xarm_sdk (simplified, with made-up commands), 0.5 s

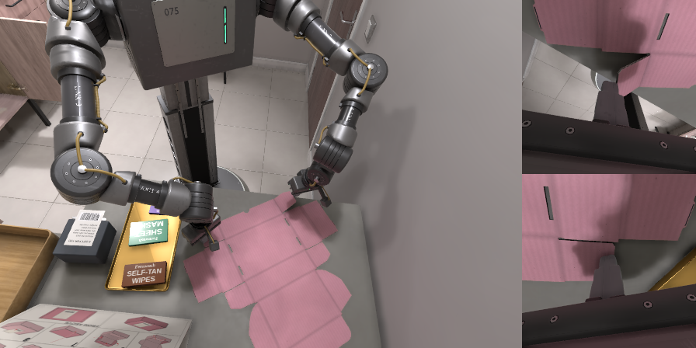R 480 -168 15, -2 -2 -100, 28 -96 1, 0. L 488 184 57, -24 -6 -97, -17 -98 11, 0. Base. Camera 832 -240 874, -47 35 -81, 49 87 9
right.set_servo_cartesian([479.9, -168.3, 14.8, 179.2, 1.3, 16.2])
right.set_gripper_position(0)
left.set_servo_cartesian([487.9, 183.6, 57.4, 173.8, 13.2, -11.0])
left.set_gripper_position(0)
base.move(0.0, 0.0, 0.0)

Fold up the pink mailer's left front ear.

right.set_servo_cartesian([479.4, -168.4, 7.6, 179.2, 1.7, 16.2])
left.set_servo_cartesian([487.0, 90.3, 68.3, 165.8, 11.8, -12.8])
base.move(0.0, 0.0, -0.1)
